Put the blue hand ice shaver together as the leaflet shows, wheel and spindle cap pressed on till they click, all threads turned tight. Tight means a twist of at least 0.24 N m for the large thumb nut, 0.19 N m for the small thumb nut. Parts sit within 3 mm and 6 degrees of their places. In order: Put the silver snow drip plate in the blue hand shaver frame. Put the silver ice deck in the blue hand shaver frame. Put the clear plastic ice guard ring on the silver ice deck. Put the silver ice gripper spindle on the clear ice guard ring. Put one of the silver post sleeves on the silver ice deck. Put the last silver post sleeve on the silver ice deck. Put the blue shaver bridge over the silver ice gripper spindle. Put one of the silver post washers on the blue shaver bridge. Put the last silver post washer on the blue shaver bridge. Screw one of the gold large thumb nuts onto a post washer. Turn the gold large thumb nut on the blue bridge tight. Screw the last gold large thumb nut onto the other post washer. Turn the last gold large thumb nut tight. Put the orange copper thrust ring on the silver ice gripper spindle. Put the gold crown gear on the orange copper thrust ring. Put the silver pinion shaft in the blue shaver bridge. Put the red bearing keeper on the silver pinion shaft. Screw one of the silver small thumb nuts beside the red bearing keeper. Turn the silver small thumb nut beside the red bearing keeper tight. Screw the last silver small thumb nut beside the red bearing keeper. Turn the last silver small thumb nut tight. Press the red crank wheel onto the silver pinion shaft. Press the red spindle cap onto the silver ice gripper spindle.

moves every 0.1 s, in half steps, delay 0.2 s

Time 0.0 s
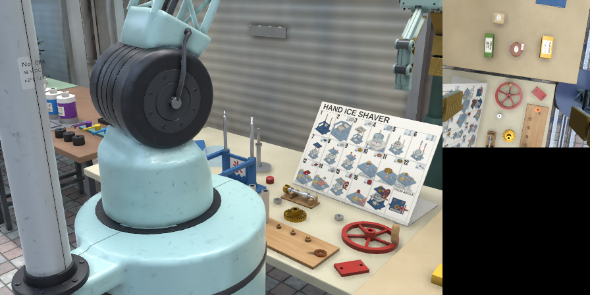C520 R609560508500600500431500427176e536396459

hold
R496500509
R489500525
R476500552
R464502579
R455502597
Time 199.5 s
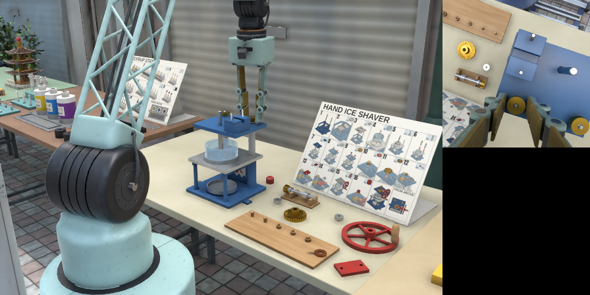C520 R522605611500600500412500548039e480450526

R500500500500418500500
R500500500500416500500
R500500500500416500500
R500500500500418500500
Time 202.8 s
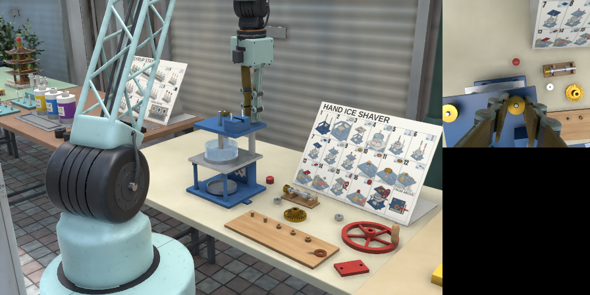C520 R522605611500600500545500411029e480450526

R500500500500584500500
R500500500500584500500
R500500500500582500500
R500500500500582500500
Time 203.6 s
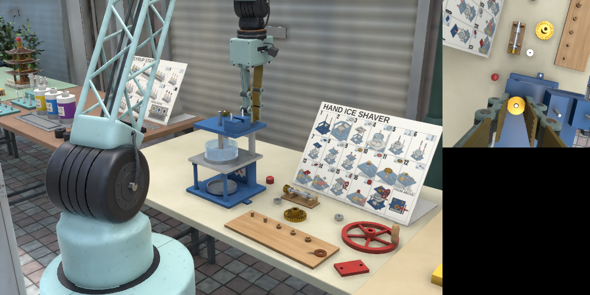C520 R522605611500600500430500428029e480450526

R500500500500584500500
R500500500500582500500
R500500500500582500500
R500500500500582500500
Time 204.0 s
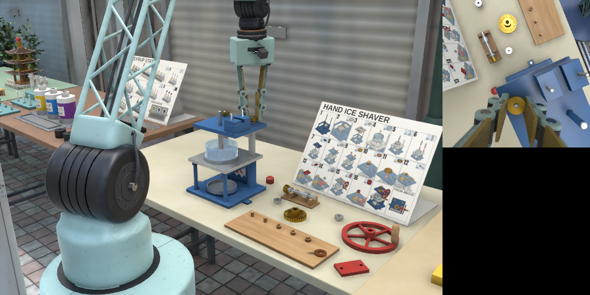C520 R522605611500600500402500482029e480450526

R500500500500582500500
R500500500500582500500
R500500500500584500500
R500500500500584500500
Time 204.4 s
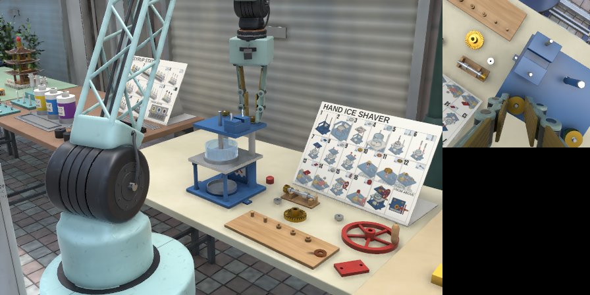C520 R522605611500600500409500542029e480450526

R500500500500582500500
R500500500500582500500
R500500500500582500500
R500500500500582500500
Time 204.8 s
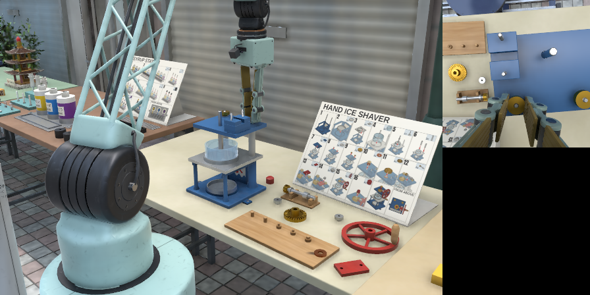C520 R522605611500600500451500587029e480450526

R500500500500584500500
R500500500500584500500
R500500500500582500500
R500500500500582500500
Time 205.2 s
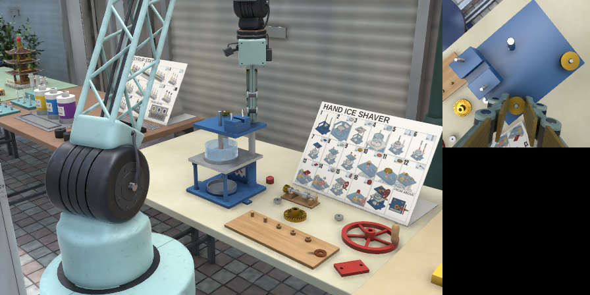C520 R522605611500600500511500599029e480450526

R500500500500582500500
R500500500500582500500
R500500500500582500500
R500500500500582500500
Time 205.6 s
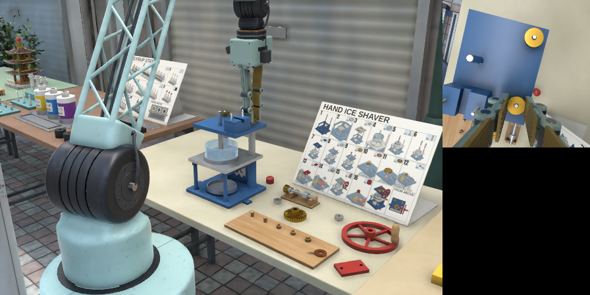C520 R522605611500600500566500575029e480450526

R500500500500582500500
R500500500500584500500
R500500500500584500500
R500500500500572500510
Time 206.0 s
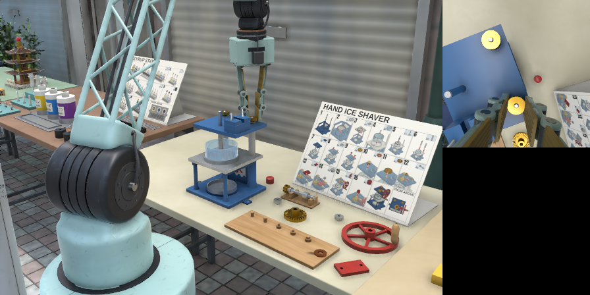C520 R522605611500600500597500523029e480450526

R500500500500540500500
R500500500500512500500
hold
R500500500500490500500
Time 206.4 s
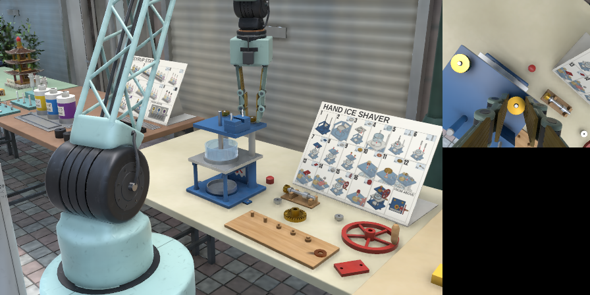C520 R522605611500600500597500474035e480450526

R500500500500458500500
R500500500500430500500
R500500500500418500500
R500500500500416500500
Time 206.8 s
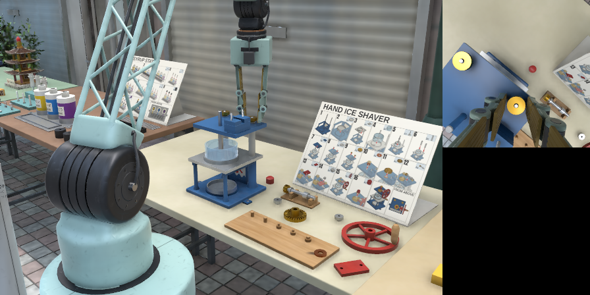C520 R522605611500600500599500486039e480450526

R500500500500416500500
R500500500500418500500
R500500500500418500500
R500500500500418500500
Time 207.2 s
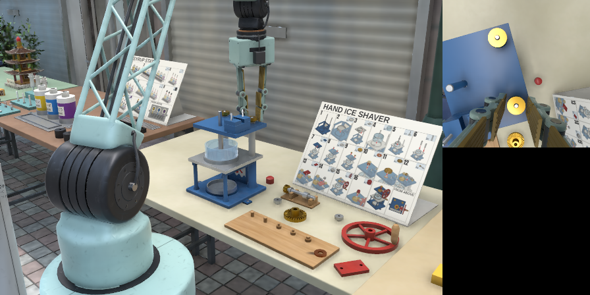C520 R522605611500600500589500546039e480450526

R500500500500418500500
R500500500500418500500
R500500500500416500500
R500500500500416500500
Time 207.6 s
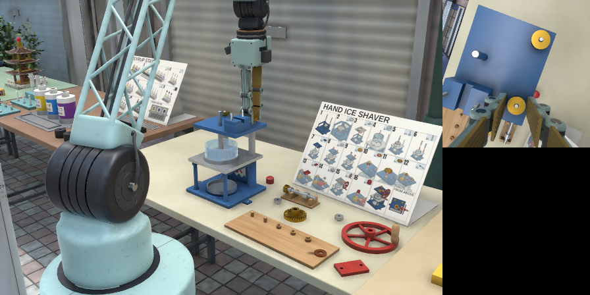C520 R522605611500600500546500589039e480450526

R500500500500418500500
R500500500500418500500
R500500500500418500500
R500500500500418500500
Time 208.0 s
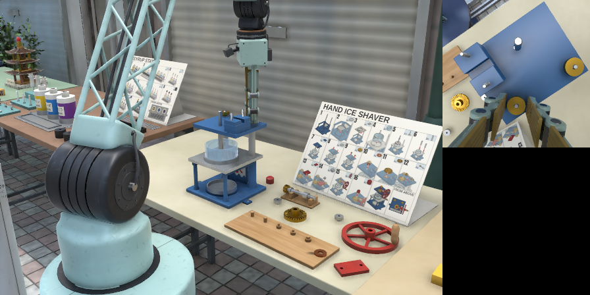C520 R522605611500600500485500599039e480450526

R500500500500418500500
R500500500500418498500
R500500500500418498500
R500500500500416500500
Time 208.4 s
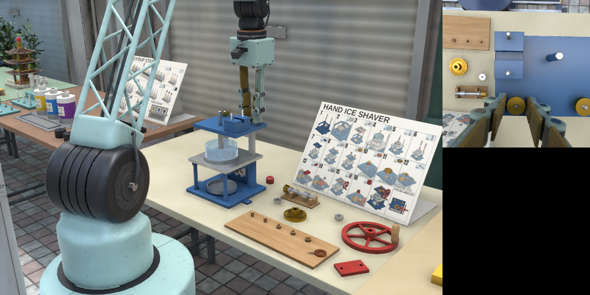C520 R522605611500600500431500572039e480450526

R500500502500416500500
R500500502500418500500
R500500500500418500500
R502500500500418500500
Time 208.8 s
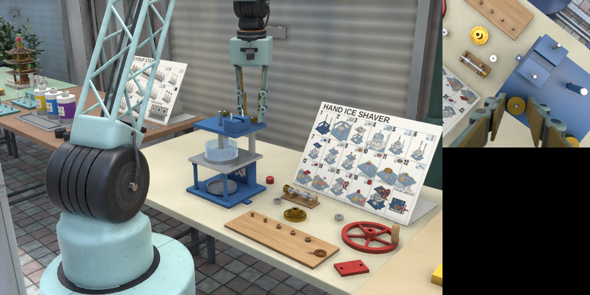C520 R522605611500600500402500518039e480450526

R500500500500418500500
R500500500500418500500
R500500500500418500500
R500500500500418498500
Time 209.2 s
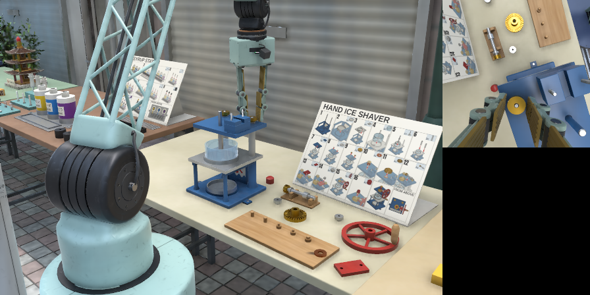C520 R522605611500600500409500458039e480450526

R500500500500416498500
R500500500500416500500
R500500500500418500500
R500500500500418500500
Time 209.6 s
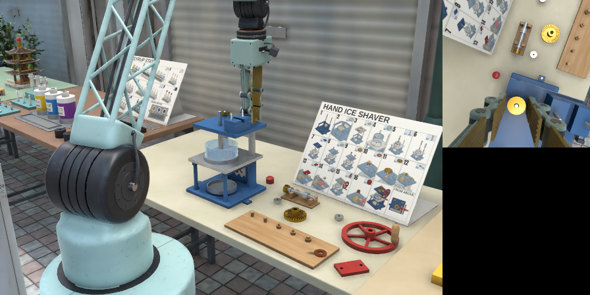C520 R522605611500600500451500413039e480450526

R500498500500418500500
R500500500500418500500
R500500500500418500500
R500500500500418500500
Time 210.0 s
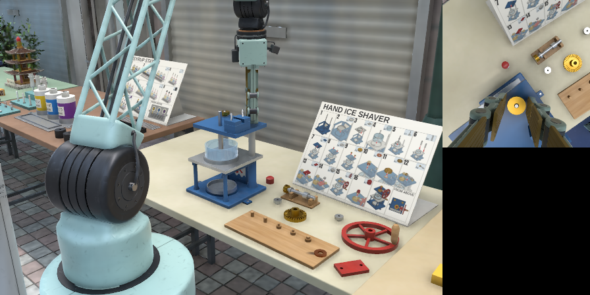C520 R522605611500600500511500401039e480450526

R500500500500416500500
R500500498500432500482
R500500500500466500500
R500500500500492500500
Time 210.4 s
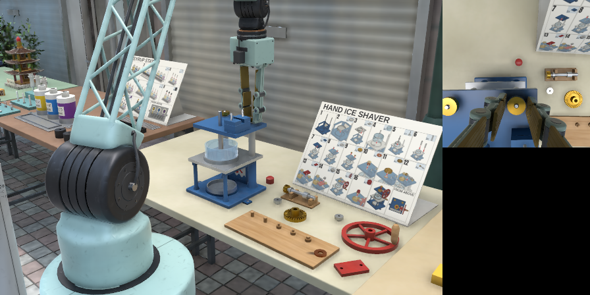C520 R522605611500600500567500426039e480450526

hold
hold
hold
hold
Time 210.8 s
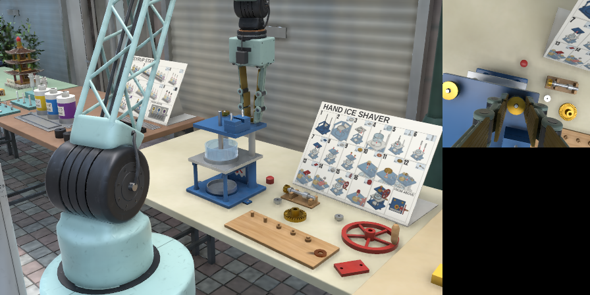C520 R522605611500600500577500437031e480450526

hold
R500500500500534500500
R500500500500568500500
R500500500500584500500
R500500500500584500500
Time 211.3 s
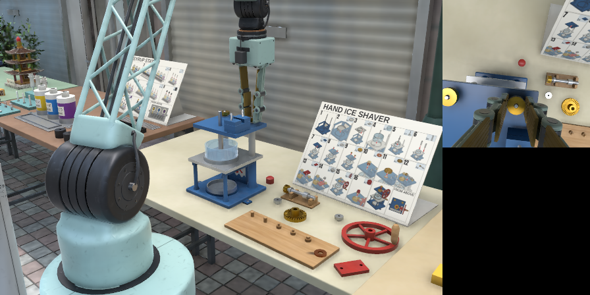C520 R522605611500600500566500424031e480450526

R500500500500582500500
R500500500500582500500
R500500500500584500500
R500500500500584500500
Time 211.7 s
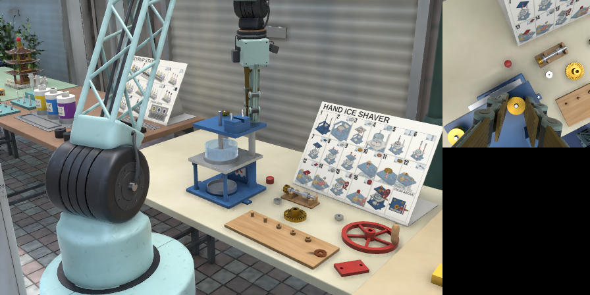C520 R522605611500600500509500400031e480450526

R500500500500582500500
R500500500500582500500
R500500500500584500500
R500500500500584500500
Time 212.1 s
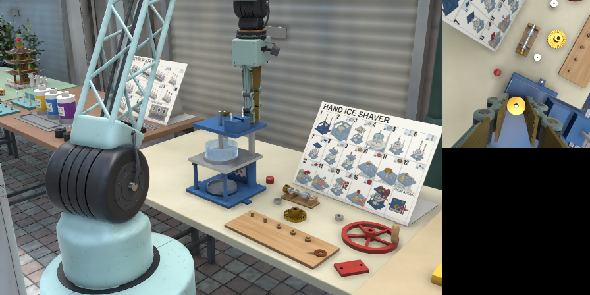C520 R522605611500600500450500414031e480450526

R500500500500582500500
R500500500500582500500
R500500500500584500500
R500500500500584500500
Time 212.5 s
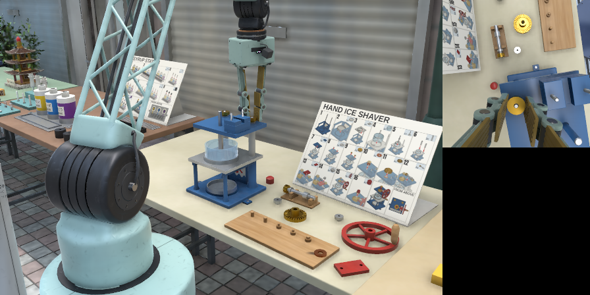C520 R522605611500600500409500459031e480450526

R500500500500582500500
R500500500500582500500
R500500500500582500500
R500500500500584500500
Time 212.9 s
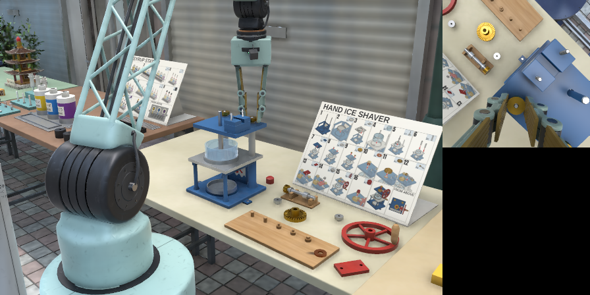C520 R522605611500600500402500520031e480450526

R500500500500584500500
R500500500500582500500
R500500500500582500500
R500500500500582500500
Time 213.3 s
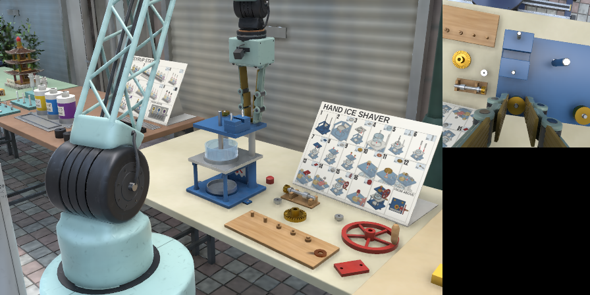C520 R522605611500600500432500574031e480450526

R500500500500584500500
R500502500500584500500
R500502500500582500500
R500502500500582500500
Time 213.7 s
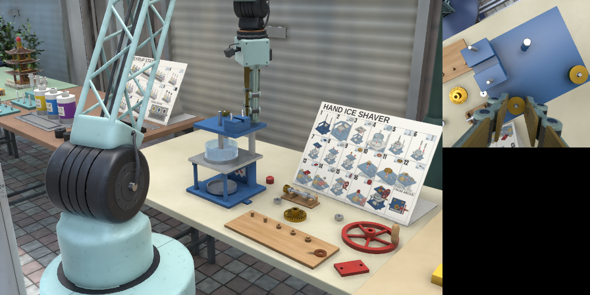C520 R522605611500600500488500599031e480450526

R500502500500582500500
R500502500500584500500
R500502500500584500500
R500502500500582500500
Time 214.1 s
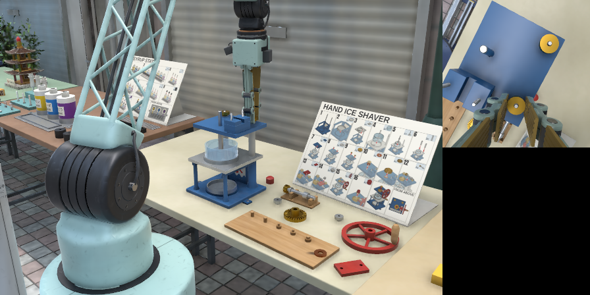C520 R522605611500600500548500588031e480450526

R500502500500582500500
R500502500500582500500
R500502500500584500500
R500502500500584500500
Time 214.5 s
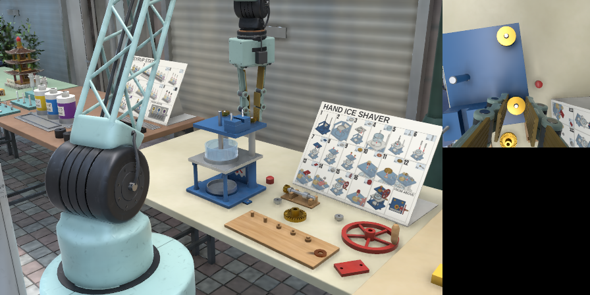C520 R522606611500600500590500544031e480450526

R500502500500582500500
R500502500500572500510
R500502500500542500508
hold
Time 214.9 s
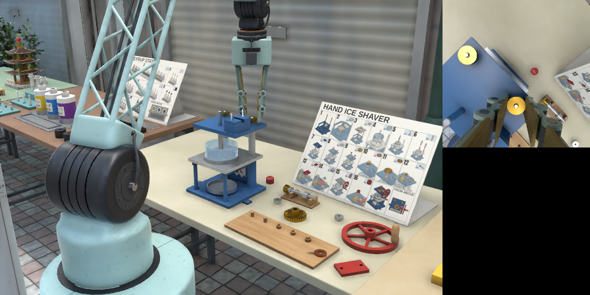C520 R522606611500600500599500484031e480450526

hold
R500498500500488500500
R500498500500458500500
R500500500500430500500
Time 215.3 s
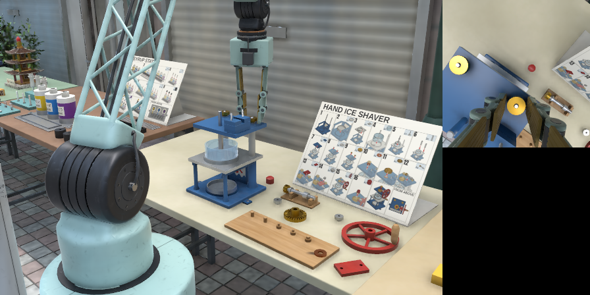C520 R522606611500600500596500473039e480450526

R500500500500418500500
R500500500500416500500
R500500500500416500500
R500500500500416500500
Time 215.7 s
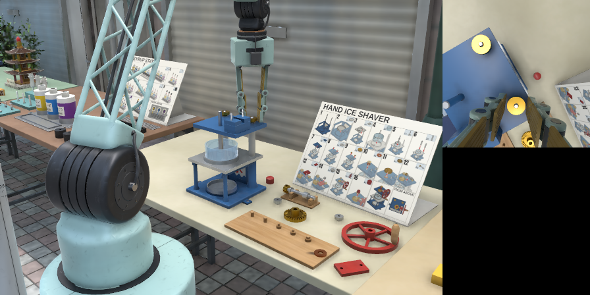C520 R522606611500600500597500523039e480450526

R500500500500416500500
R500500500500416500500
R500500500500418500500
R500500500500418500500
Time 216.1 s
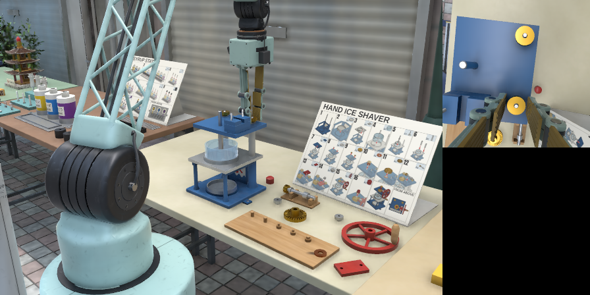C520 R522606611500600500565500576039e480450526

R500500500500416500500
R500500500500416500500
R500500500500416500500
R500500500500418500500
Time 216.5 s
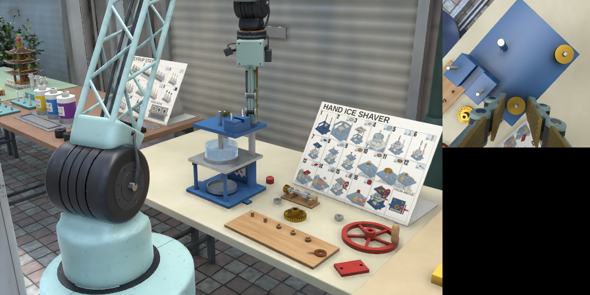C520 R522606611500600500508500600039e480450526

R500500500500418500500
R500500500500416500500
R500500500500418500500
R500500500500420500500
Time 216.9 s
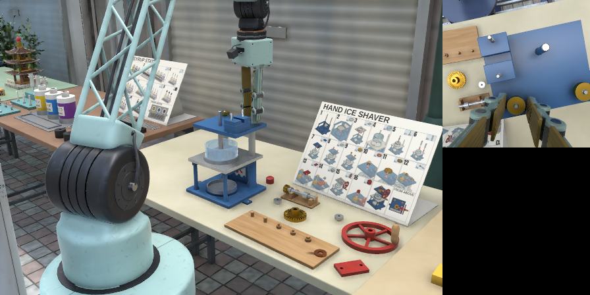C520 R522606611500600500448500586039e480450526

R500500500500420500500
R500500500500420500500
R500500500500420500500
R500500500500420500500
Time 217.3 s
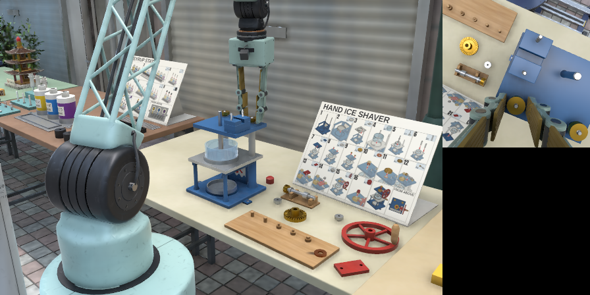C520 R522606611500600500409500541039e480450526

R500500500500420500500
R500500500500420500500
R500500500500420500500
R500500500500420500500
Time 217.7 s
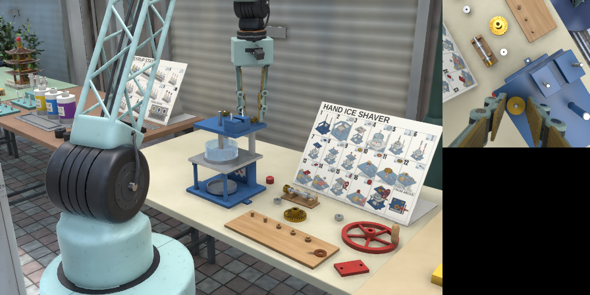C520 R522606611500600500403500475039e480450526

R500500500500420500500
R500500500500420500500
R500500500500420500500
R500500500500424500482
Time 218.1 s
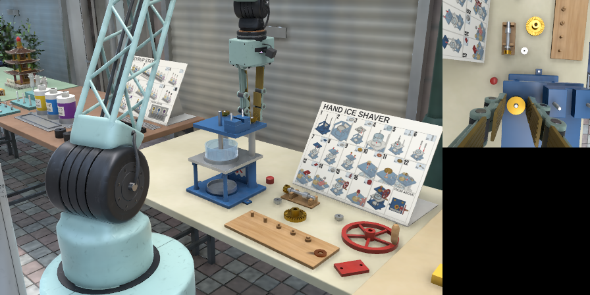C520 R522606611500600500429500429039e480450526

R500500500502452500500
hold
hold
hold
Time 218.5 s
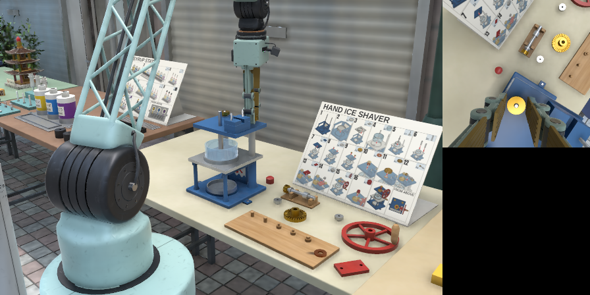C520 R522606611500600500466500406032e480450526

hold
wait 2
R500500500500534500500
R500500500500568500500
R500500500500582500500
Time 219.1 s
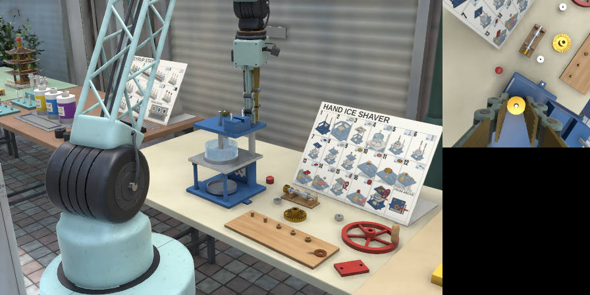C520 R522606611500600501464500407030e480450526

R500500500500582500500
R500500500500582500500
R500500500500584500500
R500498500500584500500
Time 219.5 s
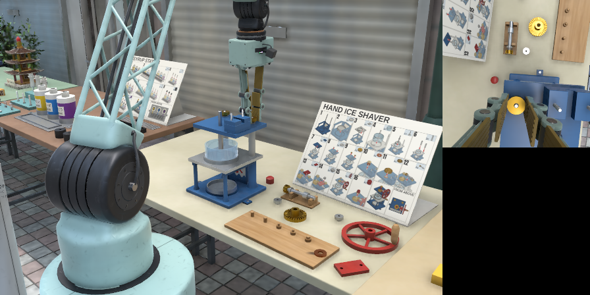C520 R522606611500600500421501438030e480450526

R500498500500582500500
R500498500500582500500
R500498500500582500500
R500498500500582500500
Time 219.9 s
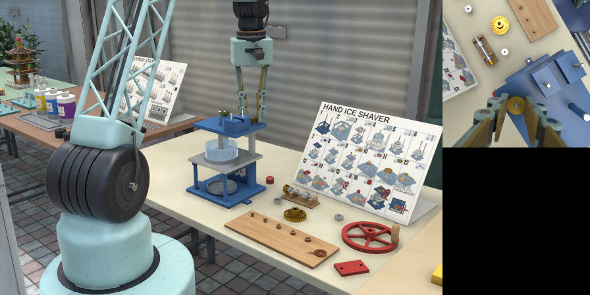C520 R522606611501600500400501496030e480450526

R500498500500582500500
R500498500500584500500
R500498500500584500500
R500498500500582500500
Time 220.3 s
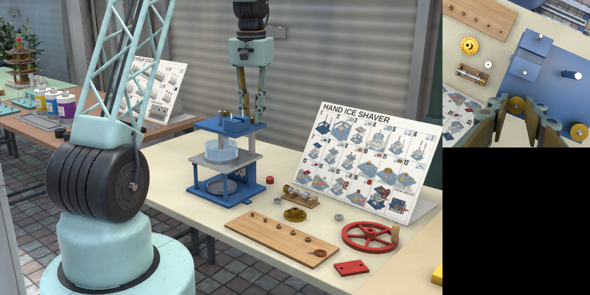C520 R522606611500600500420501560029e480450527

R500498500500578500500
R500498500500562500500
R500498500502542500500
R500500500500480500500
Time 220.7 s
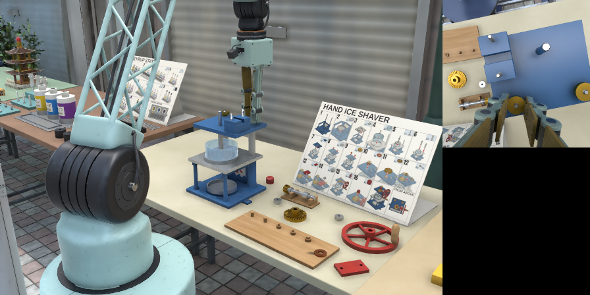C520 R522606611500600499461501592029e480450527

hold
hold
hold
hold
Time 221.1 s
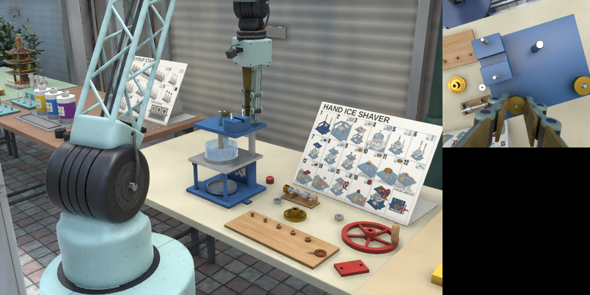C520 R522606611500600500463501593029e480450527

R500500500500526500500
R500500500500554500490
R500500500500570500500
R500500500500570500500
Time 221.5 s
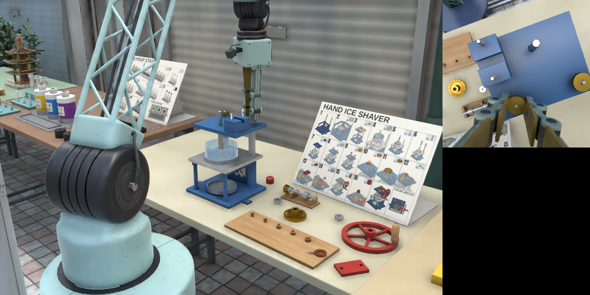C520 R522606611500600499474501596029e480450527

R500500500500570500500
R500500500500570500490
R500500500500570500500
R500500500500566500500
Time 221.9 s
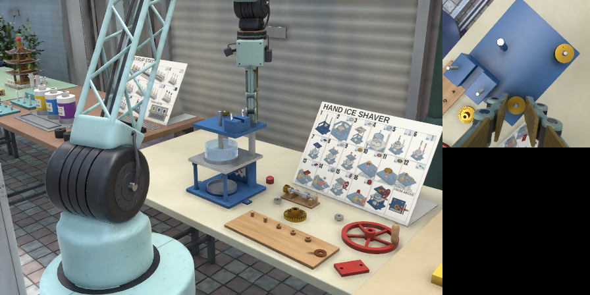C520 R522606611500600499523501597031e481450527

R500500500500542500500
R500500500500516500500
hold
hold
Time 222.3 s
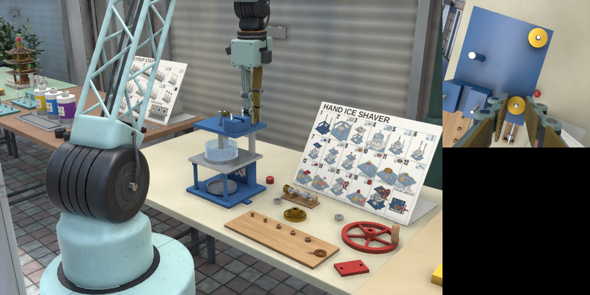C520 R522606611500600499557501582030e481451527

hold
hold
R500500500500500500515
hold
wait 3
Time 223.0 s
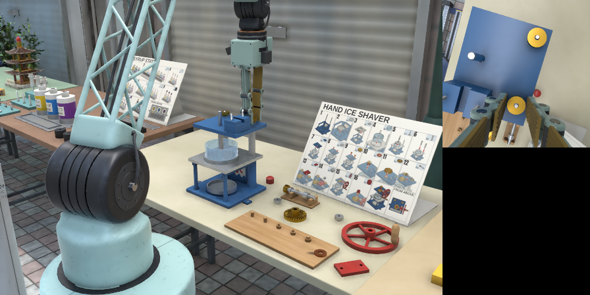C520 R522606611500600499557501582043e481451527

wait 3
R500482500
R500460500
R502432498
R503420495
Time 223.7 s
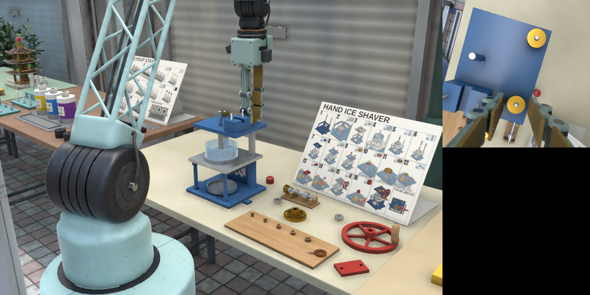C520 R522604611500600499557501582045e480450526

R505426485500498502500
R509448474
R519484453501498504500
R525514435504494507500
